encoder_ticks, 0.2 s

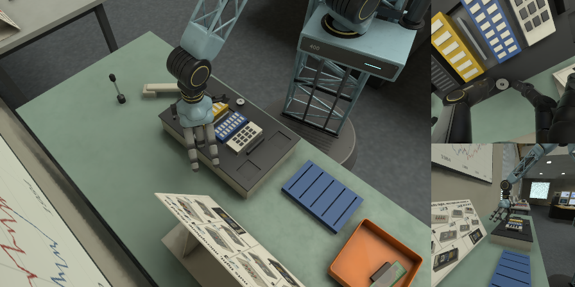R joints 26 34 6 104 -4 43 -61, 670 -245 107, 0 0 -100, 74 67 0, 35, tips 0 -30 176, 30 125 157, 0 28 178, -30 125 157. Torso joints 483. Base. Camera 1115 102 899, -46 -30 -84, -50 87 -3
2345,2434,2111,3226,2000,2536,1359,35,0,-30,176,30,125,157,0,28,178,-30,125,157,483,0,0,2048

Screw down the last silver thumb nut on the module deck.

2400,2440,2184,3225,1938,2541,1120,35,0,-31,176,30,126,157,0,28,178,-30,125,157,483,0,0,2048
